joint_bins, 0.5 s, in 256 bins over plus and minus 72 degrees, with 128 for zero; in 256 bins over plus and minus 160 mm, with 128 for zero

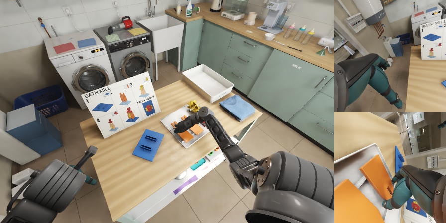R joints -4 23 39 74 69 -75 -132, 425 -570 17, 54 -20 -82, 35 94 0, 33, tips 14 13 124, 15 77 126, 6 44 71, -10 40 63. L joints 80 19 -82 104 45 -92 96, 527 -45 327, 1 -15 -99, -98 -20 2, 96, tips 15 12 123, 21 -106 124, 4 -106 125, -13 -107 122. Torso joints 580. Base. Camera 201 -66 822, 34 -56 -76, -85 -53 0

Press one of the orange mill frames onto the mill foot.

127 129 128 132 127 125 134 45 128 129 127 128 128 128 128 128 125 128 129 126 128 128 128 128 128 128 128 255 128 128 128 128 128 128 128 128 128 128 128 128 128 128 128 128
